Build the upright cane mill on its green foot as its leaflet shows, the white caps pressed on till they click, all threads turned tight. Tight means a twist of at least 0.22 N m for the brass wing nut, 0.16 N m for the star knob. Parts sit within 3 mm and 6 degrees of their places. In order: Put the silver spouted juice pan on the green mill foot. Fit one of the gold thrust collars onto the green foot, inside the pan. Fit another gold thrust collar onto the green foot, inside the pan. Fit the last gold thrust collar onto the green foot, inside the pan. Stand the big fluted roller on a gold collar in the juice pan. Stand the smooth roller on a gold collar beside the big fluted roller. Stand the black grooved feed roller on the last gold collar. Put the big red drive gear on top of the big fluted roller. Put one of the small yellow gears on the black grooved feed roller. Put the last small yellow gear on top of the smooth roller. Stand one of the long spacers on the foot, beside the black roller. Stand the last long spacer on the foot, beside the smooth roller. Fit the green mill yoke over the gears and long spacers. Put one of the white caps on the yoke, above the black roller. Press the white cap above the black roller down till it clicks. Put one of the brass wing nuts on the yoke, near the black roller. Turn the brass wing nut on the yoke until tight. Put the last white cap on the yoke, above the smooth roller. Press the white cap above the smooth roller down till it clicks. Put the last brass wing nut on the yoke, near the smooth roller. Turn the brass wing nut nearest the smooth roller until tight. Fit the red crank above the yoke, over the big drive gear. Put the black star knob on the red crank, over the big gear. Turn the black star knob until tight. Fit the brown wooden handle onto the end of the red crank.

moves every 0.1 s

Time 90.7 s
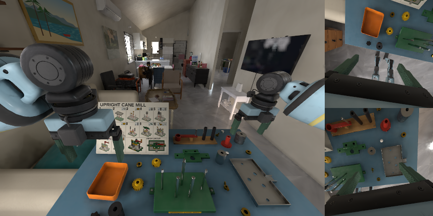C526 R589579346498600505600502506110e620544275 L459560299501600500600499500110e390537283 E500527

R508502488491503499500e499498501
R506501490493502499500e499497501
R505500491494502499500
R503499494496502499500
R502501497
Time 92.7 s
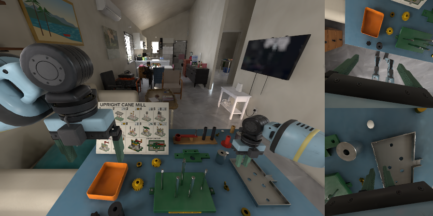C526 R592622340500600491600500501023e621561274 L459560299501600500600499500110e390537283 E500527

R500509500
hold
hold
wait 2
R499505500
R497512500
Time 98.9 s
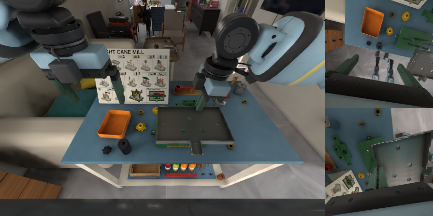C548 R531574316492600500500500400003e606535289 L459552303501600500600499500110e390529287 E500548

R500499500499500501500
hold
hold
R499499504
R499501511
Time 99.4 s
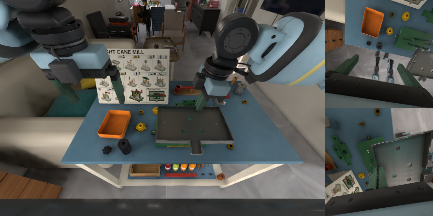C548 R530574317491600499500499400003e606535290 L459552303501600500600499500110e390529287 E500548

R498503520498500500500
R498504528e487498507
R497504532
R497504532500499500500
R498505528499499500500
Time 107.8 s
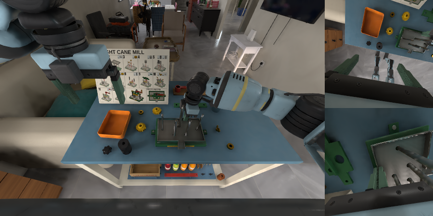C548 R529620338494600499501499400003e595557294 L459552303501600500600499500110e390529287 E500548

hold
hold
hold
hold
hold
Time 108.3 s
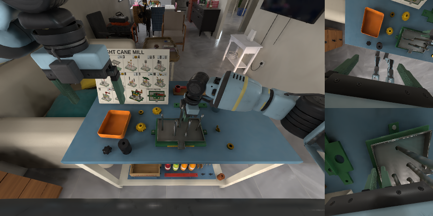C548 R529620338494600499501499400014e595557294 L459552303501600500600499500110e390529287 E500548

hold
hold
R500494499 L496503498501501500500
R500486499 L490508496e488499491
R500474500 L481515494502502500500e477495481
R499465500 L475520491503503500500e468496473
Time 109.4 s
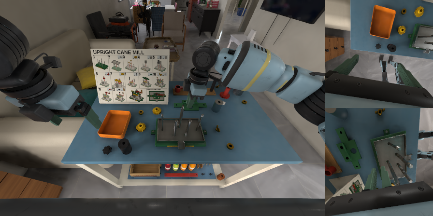C548 R529592338493600499501499400015e596544295 L439570295502599510599499490110e367533264 E500548

R490461502500491495510e483475506 L469525489504504500500
R481466504501484492500e469473510 L470524489503504500500
R474472506502479490510 L472522490503503500500
R468482508503477490500 L479517492503502500500
R465491510504478490507 L487511495502502500500
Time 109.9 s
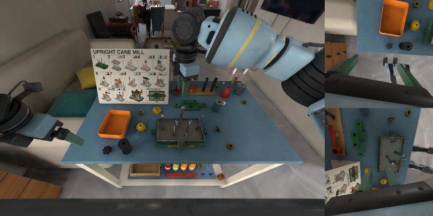C548 R518575341508600502531500405035e579532300 L424581290503599517599500484110e357540243 E500548

R466502510505478490500 L495505498
R467510510506478490500
R469520510507477491500
R471528510508476492500e470506501
R472533510509476492500 L500500500
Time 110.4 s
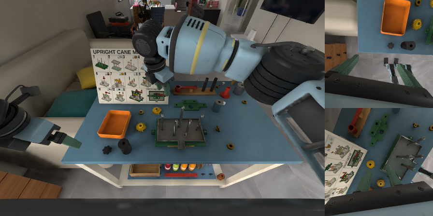C548 R500582346521596519568500427042e558532301 L423583289503598517598500483110e356540240 E500548

R471534510510476493503
R470534509510476494500
R469533510510476495500
R469532510511476496500
R469532510512476497500e486513497
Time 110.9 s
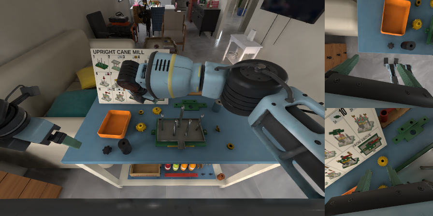C548 R484600352517587546594500465045e546540300 L423583289503598517598500483110e356540240 E500548

R469532509512476498500
R471529508511478499500
R478523506509484499500
R486514504506490500500
R493507502502495501500
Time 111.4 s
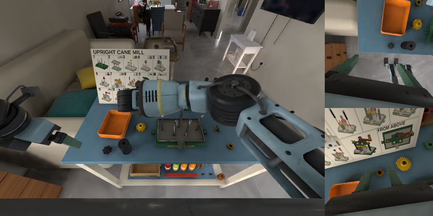C548 R470614356501577564600500499045e541548299 L423583290503598517598500483110e356540240 E500548

hold
R500500500500500500500
hold
hold
R500505502
R501512504
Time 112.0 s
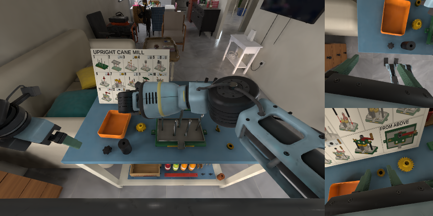C548 R470615356500577564600500500045e540549299 L423583290503598517598500483110e356540240 E500548

R501520503
R500523502501500500500e496512497
R500520501e495509498
R500513501
R500506501
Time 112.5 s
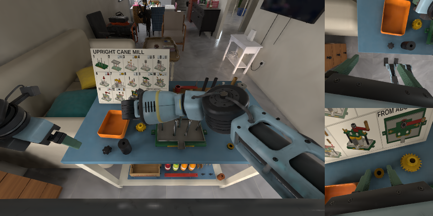C548 R470624357500576565600500500045e538554298 L423583289503598517598500483110e356540240 E500548

hold
hold
R500500499500500500460
R500500499500500500460
R500500500500500500460
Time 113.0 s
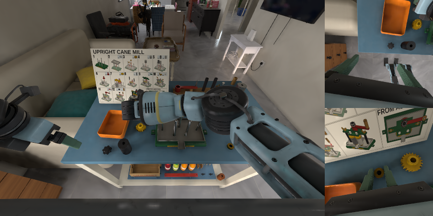C548 R470625357500576565600500501027e538555297 L423583289503598517598500483110e356540240 E500548

R500500500500500500471
R500500500
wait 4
R501494500
R502486499
R507475497
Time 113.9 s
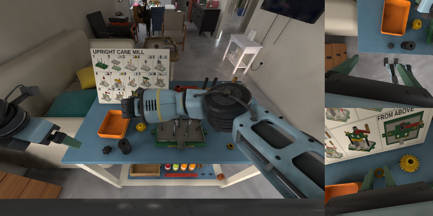C548 R471621356500576565600500501027e539553298 L423583289503598517598500483110e356540240 E500548

R514466495
R521462492e528470508
R525462490e532468506
R528461489e534470504
R528462489e535472501
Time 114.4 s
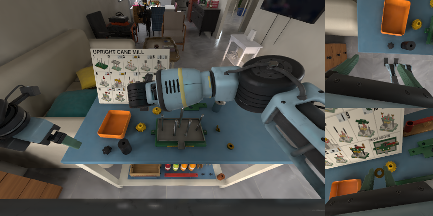C548 R483600352499576565600500501027e554538302 L423583289503598517598500483110e356540240 E500548

R528462489e533473499
R527462489e531475497
R528462488e532476495
R527463489500498500500e531476493
R524468491500493500500e535480491
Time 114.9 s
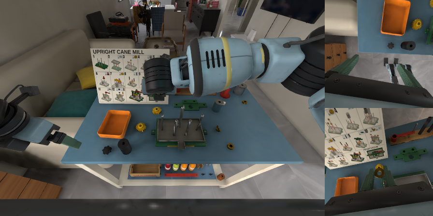C548 R498580345498576565600500503027e572524299 L423582289503598517598500483110e356540240 E500548

R519475492500487500500e536487491
R511483494500477500500e539495490
R506494494500468500500e542503489
R503498495500464500500e540507488
R502499494501463500500e537508487
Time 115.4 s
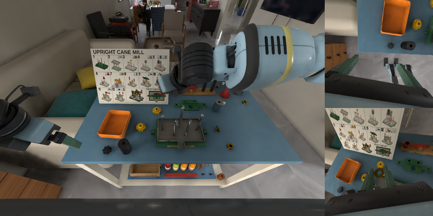C548 R503575342466577555585500552027e593522293 L423583289503598517598500483110e356540240 E500548

R502500494501465501500e529504488
R502499494500468501500e521503490
R502499495500470500500e515508494
R503500495501471500500e512517497
R504501494501471500500e510530500
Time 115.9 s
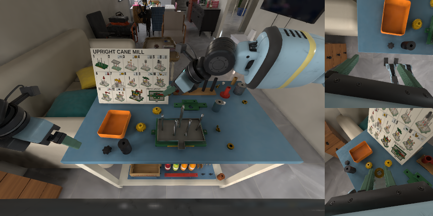C548 R504574339441576527543501590027e605527289 L423582289503598517598500483110e356540240 E500548

R505499493501468500500e504538503
R506501491501466500500e496534506
R506500491501464500500e490523507
R506500490501462500500e483515510
R508500490501461500500e478509512
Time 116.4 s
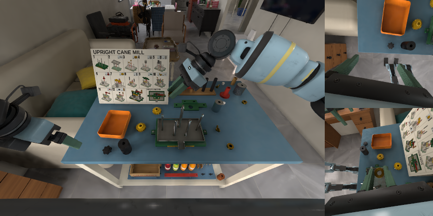C548 R508575334437576485478501597027e602542292 L423583289503598517598500483110e356540240 E500548

R509500491501461501500e473505513
R512500490501464501500e475502511
R517501489501469500500e481500508
R521503489501479499500e496500502
R523504490500488500500
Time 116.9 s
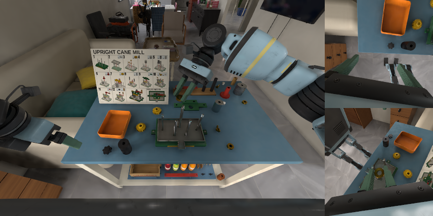C548 R516575328453576455431500572027e593544296 L423583289503598517598500483110e356540240 E500548

R518506493500495500500
R509505497
R503504499
hold
hold
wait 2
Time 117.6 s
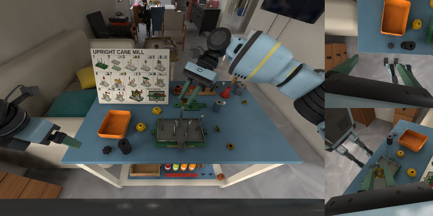C548 R520577327454576454429500570027e596545295 L423583289503598517598500483110e356540240 E500548

R499501500
R498502499500500499500
R498504499501500498500
R498505499501500498500
R499505500500500498500
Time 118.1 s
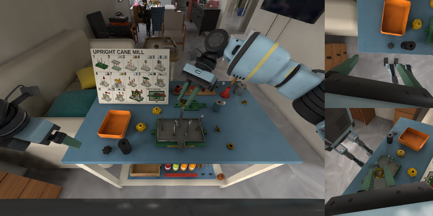C548 R519579327456577454429501570027e596545295 L423583289503598517598500483110e356540240 E500548

R499505500
R500505500
R500505500
R500505501
R500505501
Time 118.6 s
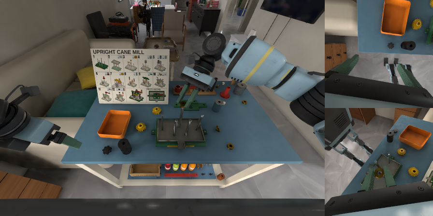C548 R519582327457578454429502570027e595547295 L423583289503598517598500483110e356540240 E500548

R500505500
R500505500
R500505500
R500505500
R500505500
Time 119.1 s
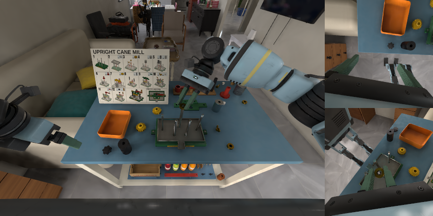C548 R519584327457578454429502570027e595548295 L423583289503598517598500483110e356540240 E500548

R500505500
R500505500
R500505500
R500504501
hold
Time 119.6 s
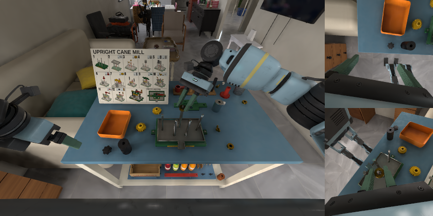C548 R519587327457578454429502570027e595550295 L423583289503598517598500483110e356540240 E500548

R500501500
hold
hold
R500507500
R500515500e501504499
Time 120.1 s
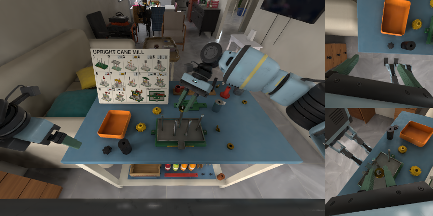C548 R519589327457578454429502570027e595550295 L423583289503598517598500483110e356540240 E500548

R500524500e501508498
R500529501e500512498
R500533500e499516498
R500533500e498516498
R500532501501500500500e497515498
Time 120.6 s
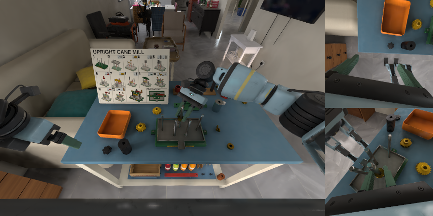C548 R519606327457578454429502570027e595557294 L423583289503598517598500483110e356540240 E500548

R500532501e497514498
R500531501e497514498
R500527501e496512498
R500519501e497508499
R500510501
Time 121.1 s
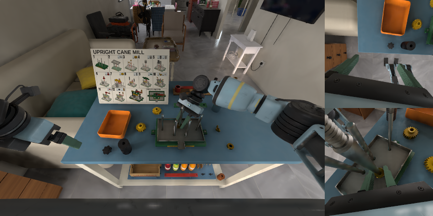C548 R519619327457578454428501570027e592564294 L423583289503598517598500483110e356540240 E500548

R500504501
hold
R500500501
hold
R500500501500501500510
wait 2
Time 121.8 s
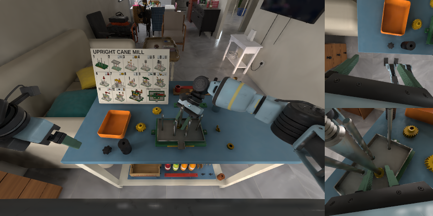C548 R519620327457578455429501570037e592564294 L423583289503598517598500483110e356540240 E500548

hold
hold
hold
R500493500
R500485500
R500473500
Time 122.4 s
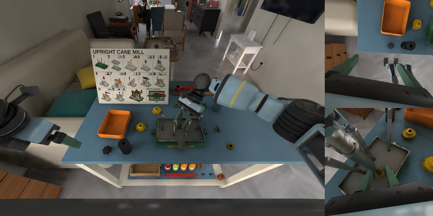C548 R519615327457578455429501571037e593563294 L423583289503598517598500483110e356540240 E500548

R500464499
R500458499500499500500e505479502
R500457499e504477502
R501457499e503479502
R501457499e503480501
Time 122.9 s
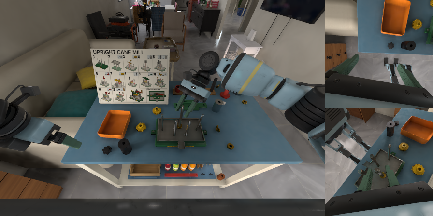C548 R520593327457578455429501570037e596553295 L423583289503598517598500483110e356540240 E500548

R503458499500502501500e506481499
R507460497500505501500e512482496
R516469493499511500500
R524477489499517500504
R532485486500522500500
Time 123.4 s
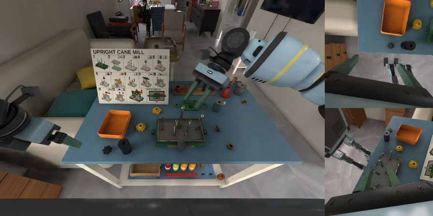C548 R527575323448578465445501583041e607545289 L423583289503598517598500483110e356540240 E500548

R536493485500524501503
R536503485499525501500e549500456
R534511486499525501500
R531520489500525500500
R529528490500525500500
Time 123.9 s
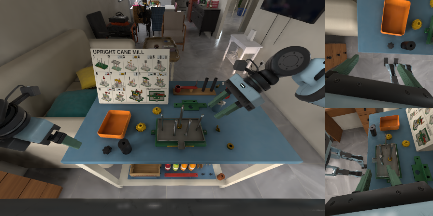C548 R546581316437577493489500599044e631545266 L423583289503598517598500483110e356540240 E500548

R528532491500525500500
R528533491500524500500
R528533491500524500500
R529532491500525501500
R529533491500525500500
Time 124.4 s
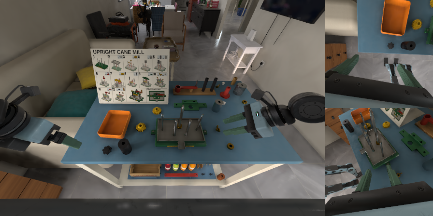C548 R561598311440576523536500593044e643547241 L423583289503598517598500483110e356540240 E500548

R529533491500524500500
R529532491500524500500
R527529492500523500500
R520522493500517500500
R513514495500511500500
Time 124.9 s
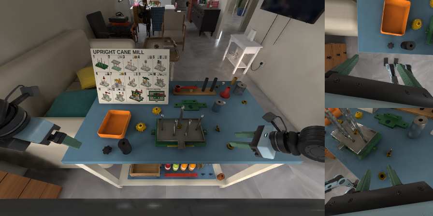C548 R574613306452576544568500573044e646545225 L423583289503598517598500483110e356540240 E500548

R507507498
hold
hold
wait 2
R499507501500501500500
R499514501
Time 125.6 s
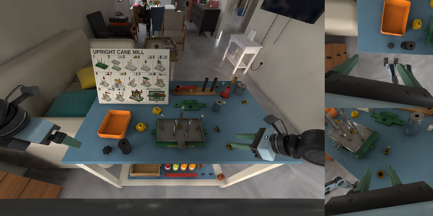C548 R575615306454576546571500571044e646546225 L423583289503598517598500483110e356540240 E500548

R499521501
R499524501499500499500
R500520500
R500513500
R501506500
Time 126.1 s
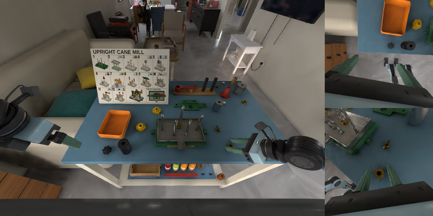C548 R575625306455577545571500571044e645549229 L423583289503598517598500483110e356540240 E500548

R500502500
hold
R500500500500500500460
R500500500500500500460
R500500500500500500465
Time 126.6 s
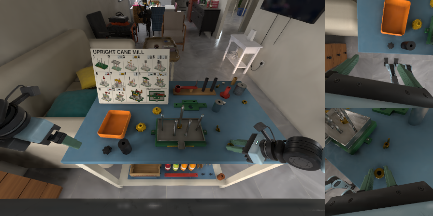C548 R575626306455577545571500571027e645549229 L423583289503598517598500483110e356540240 E500548

hold
hold
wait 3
R499494500
R498487500
R492478501
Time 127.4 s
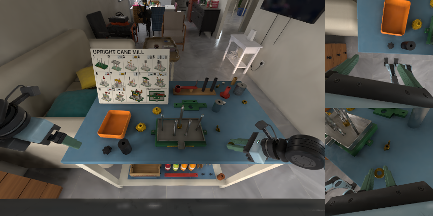C548 R574622306455577545571500571027e645548228 L423583289503598517598500483110e356540240 E500548

R484471502
R475468504
R468469505
R466469505e496500525
R466469505
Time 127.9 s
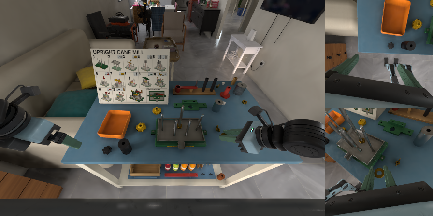C548 R559605309455577545571500571027e644548235 L423583289503598517598500483110e356540240 E500548

R466468506
R465469505
R465469505
R466470505500501501500
R469475505500505501500
